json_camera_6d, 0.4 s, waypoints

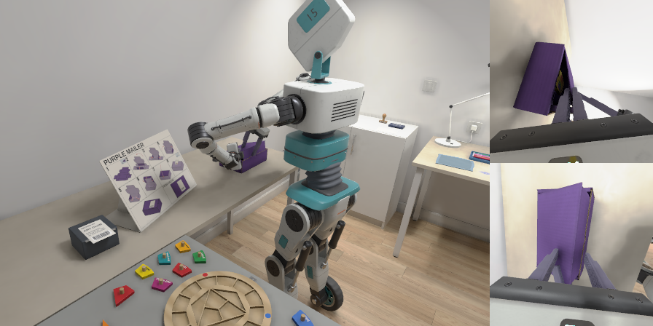R 20 -72 1723, -30 76 57, 72 58 -39, 66. L -31 -64 1708, 14 -22 96, -20 -96 -19, 7. Base. Camera 734, 4 -91 -40
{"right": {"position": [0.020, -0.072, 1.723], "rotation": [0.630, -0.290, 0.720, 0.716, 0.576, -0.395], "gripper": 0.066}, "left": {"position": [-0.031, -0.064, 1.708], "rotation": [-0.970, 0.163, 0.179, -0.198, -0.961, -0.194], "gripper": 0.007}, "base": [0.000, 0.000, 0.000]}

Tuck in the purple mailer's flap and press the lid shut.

{"right": {"position": [0.025, -0.071, 1.719], "rotation": [0.631, -0.290, 0.720, 0.715, 0.577, -0.394], "gripper": 0.066}, "left": {"position": [-0.030, -0.063, 1.708], "rotation": [-0.970, 0.161, 0.182, -0.196, -0.961, -0.194], "gripper": 0.026}, "base": [0.000, 0.000, 0.000]}
